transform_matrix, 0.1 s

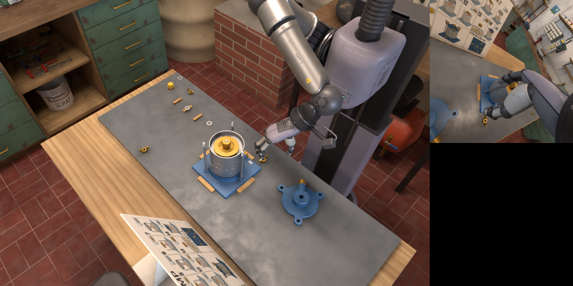R 430 20 1058, 0 -1 -100, 76 -64 1, 58, tips 12 4 104, 20 75 105, 6 75 105, -9 34 55. Base. Camera 883 305 1755, -41 -47 -78, -73 68 -3
matrix: 0.645 0.764 0.003 0.430 0.764 -0.645 -0.006 0.020 -0.003 0.006 -1.000 1.058; gripper: 0.058; thumb: 0.012 0.004 0.104; index: 0.020 0.075 0.105; middle: 0.006 0.075 0.105; ring: -0.009 0.034 0.055
base: 0.000 0.000 0.000

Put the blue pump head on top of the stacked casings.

matrix: 0.460 0.888 -0.004 0.411 0.888 -0.460 0.001 0.069 -0.001 -0.004 -1.000 1.009; thumb: 0.013 0.004 0.104; index: 0.020 0.074 0.105; middle: 0.005 0.075 0.105
